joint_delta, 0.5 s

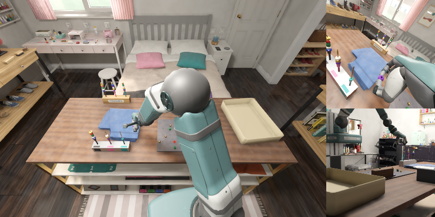R joints -26 29 121 -8 24, 511 259 1013, -3 25 -97, 99 12 0, 4, tips 18 33 106, 18 58 108, 7 46 62. Torso joints 725. Base. Head -8 47. Camera -7 162 1680, 69 -10 -71, -14 -99 0

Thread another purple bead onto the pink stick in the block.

R397565355578503496t500505497i501493496m500500500 B500500500
